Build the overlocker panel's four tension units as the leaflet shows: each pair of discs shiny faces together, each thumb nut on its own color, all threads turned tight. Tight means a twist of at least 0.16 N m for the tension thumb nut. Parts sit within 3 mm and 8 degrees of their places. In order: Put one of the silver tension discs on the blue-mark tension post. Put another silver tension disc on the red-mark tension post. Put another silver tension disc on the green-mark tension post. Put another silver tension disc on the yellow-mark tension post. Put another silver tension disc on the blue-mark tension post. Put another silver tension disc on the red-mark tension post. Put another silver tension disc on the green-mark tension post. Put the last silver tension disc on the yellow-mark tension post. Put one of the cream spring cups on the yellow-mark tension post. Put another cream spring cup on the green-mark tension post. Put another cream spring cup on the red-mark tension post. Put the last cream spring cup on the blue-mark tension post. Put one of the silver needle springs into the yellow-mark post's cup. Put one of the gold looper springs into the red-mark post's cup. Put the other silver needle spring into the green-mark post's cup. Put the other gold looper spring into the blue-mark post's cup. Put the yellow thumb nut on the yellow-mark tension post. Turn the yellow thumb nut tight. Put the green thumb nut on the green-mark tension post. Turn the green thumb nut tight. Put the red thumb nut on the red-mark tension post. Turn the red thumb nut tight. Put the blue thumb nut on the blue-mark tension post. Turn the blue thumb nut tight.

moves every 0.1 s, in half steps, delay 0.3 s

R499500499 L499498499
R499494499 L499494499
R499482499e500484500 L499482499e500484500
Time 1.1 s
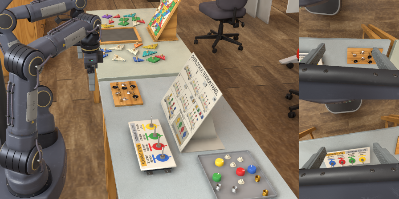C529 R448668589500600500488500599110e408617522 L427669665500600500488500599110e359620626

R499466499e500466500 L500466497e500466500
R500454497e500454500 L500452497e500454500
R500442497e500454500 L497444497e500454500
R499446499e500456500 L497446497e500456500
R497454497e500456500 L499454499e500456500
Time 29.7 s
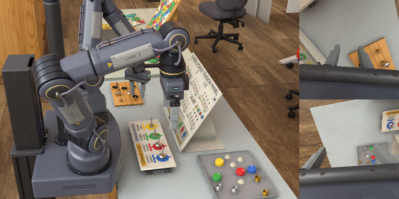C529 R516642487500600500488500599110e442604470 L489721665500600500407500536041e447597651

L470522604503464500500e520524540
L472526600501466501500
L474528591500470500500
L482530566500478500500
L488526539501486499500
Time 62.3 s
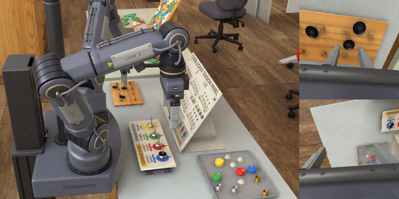C529 R516642487500600500488500599110e442604470 L471732713500600500479500598042e452611671

hold
L500498494
hold
hold
hold
L500510500
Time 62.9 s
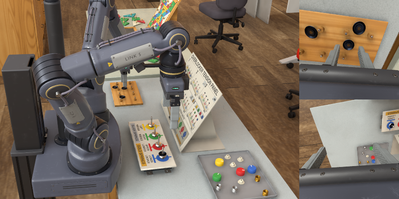C529 R516642487500600500488500599110e442604470 L471732712500600500479500598042e452610670

L500522500
L500528500
L499526501
L499518499
L499510499
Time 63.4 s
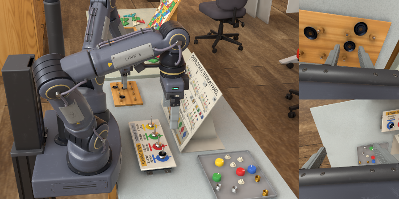C529 R516642487500600500488500599110e442604470 L472736713500600500479500598042e453612673

hold
hold
L497498500500500500479
hold
hold
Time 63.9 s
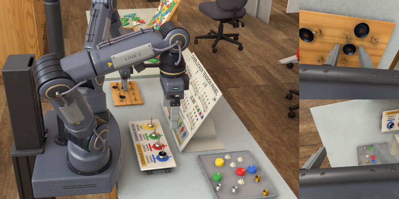C529 R516642487500600500488500599110e442604470 L471739713500600500479500598042e454614674

hold
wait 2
L500496497
L500478497
L500456492
L509444467500502500500
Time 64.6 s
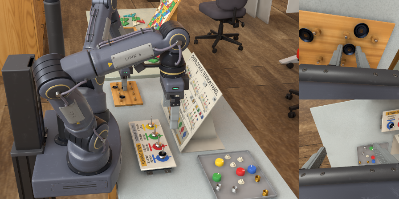C529 R516642487500600500488500599110e442604470 L471739713500600500479500598029e454614674

L518446437
L526458412500504500500
L528466400
L531474394
L532476390499502501500
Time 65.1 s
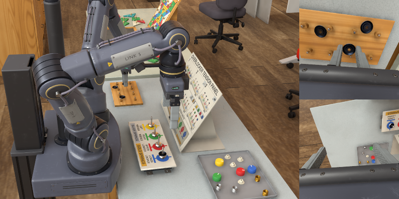C529 R516642487500600500488500599110e442604470 L475727701500600500480500598029e450604663

L531482392
L531484389499504499500
L531486392
L534486389
L532488390499502501500
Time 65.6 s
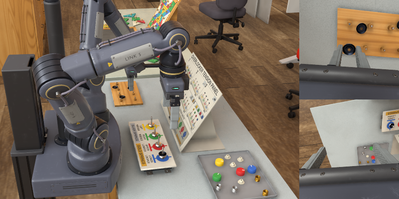C529 R516642487500600500488500599110e442604470 L482722677500600501482499598029e446598652

L532490390
L531492389499502499500
L532494390499502499500
L532494387e542506502
L532494390499502501500
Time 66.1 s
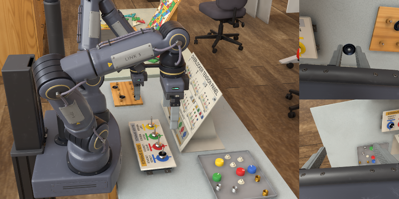C529 R516642487500600500488500599110e442604470 L491719649500600501484499599029e446596649

L532496390
L532496390499502499500
L534498389499502499500
L531498392
L532500390497502500500
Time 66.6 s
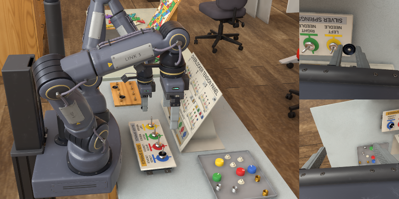C529 R516642487500600500488500599110e442604470 L500718620500600501486499599029e461598646

L532502390499502499500
L530504396499502499500
L527506404
L522510427
L513512452500502500500
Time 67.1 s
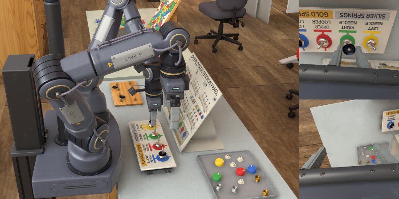C529 R516642486500600500488500599110e442604470 L508718592500600501488499599029e480601633

L505508477
hold
hold
hold
hold
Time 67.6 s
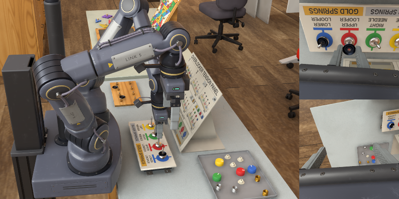C529 R516642486500600500488500599110e442604470 L513720577500600500490500599029e487604625

hold
L499498504
L497498506
hold
hold
hold
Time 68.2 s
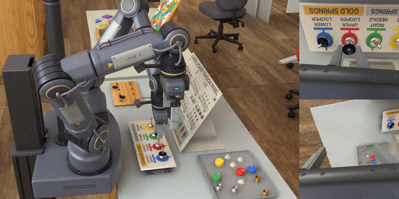C529 R516642486500600500488500599110e442604470 L513720578500600500490500599029e487604625

L496502502
L496506502
L496510502
L497510500
L497506500
hold
